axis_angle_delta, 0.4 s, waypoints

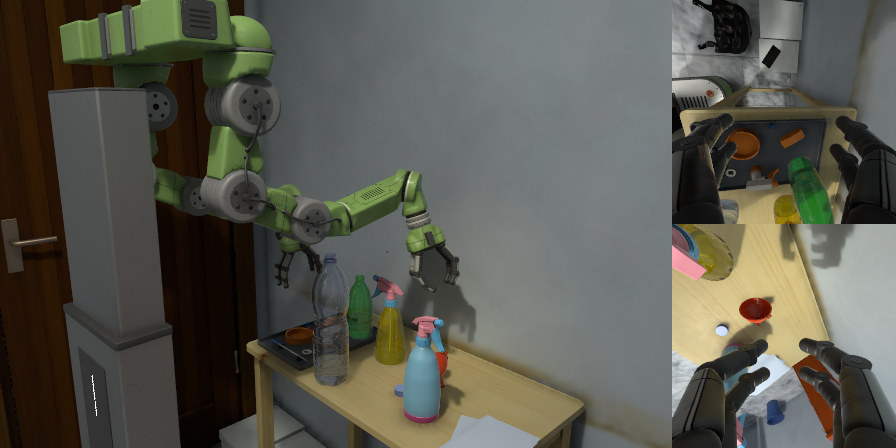R 544 -347 254, 13 -34 -93, 81 -51 29, 34, tips 19 -25 147, 18 25 147, -18 25 146, -18 -25 146. L 522 159 161, 14 -2 -99, 99 -8 14, 115, tips 19 66 147, 18 -65 147, -18 -65 147, -18 65 147. Base. Camera -505 -1035 681, 69 69 -22, 71 -71 -1

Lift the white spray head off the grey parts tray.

right position: -4.4 9.9 2.7; rotation: 0.05 0.41 0.91 28.0; gripper: 3.4; thumb: 0.0 0.0 0.0; index: 0.0 0.0 0.0; middle: 0.0 0.0 0.0; ring: 0.0 0.0 0.0
left position: 0.0 0.0 0.0; gripper: 11.5; index: 0.0 -0.1 0.0
base: 0.0 0.0 0.0
